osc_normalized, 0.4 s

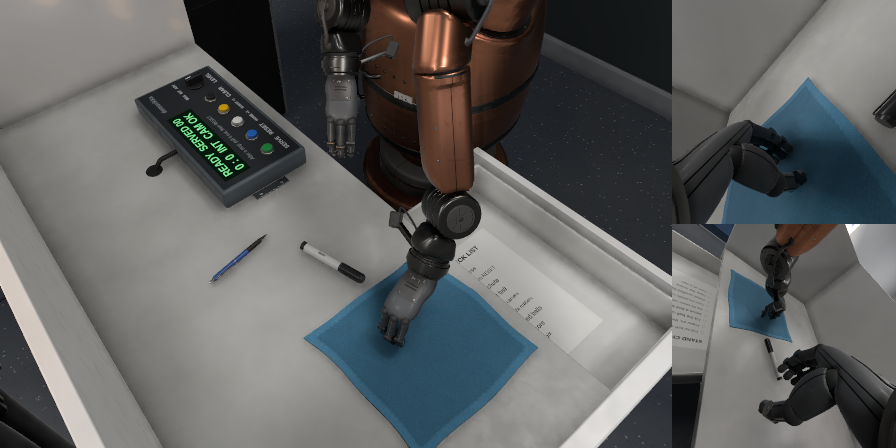R 407 141 894, -1 0 -100, 70 71 0, 41, tips 13 13 104, 18 66 105, 3 66 105, -10 67 102. L 531 408 754, 1 -1 -100, -97 -26 -1, 28, tips 13 -19 104, 18 -60 105, 3 -60 106, -10 -60 102. Camera 852 714 1542, -37 -52 -77, -78 62 -5

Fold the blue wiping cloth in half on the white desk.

[0.021, 0.407, -0.183, 0.011, -0.004, 0.002, -0.02, 0.000, 0.000, 0.000, 0.000, 0.000, 0.000, 0.000, 0.000, 0.000, 0.000, 0.000, 0.000, -0.145, 0.249, 0.286, 0.000, 0.007, -0.066, 0.15, -0.010, 0.011, -0.001, -0.001, -0.018, 0.000, 0.000, -0.020, -0.001, 0.000, -0.011, 0.000]
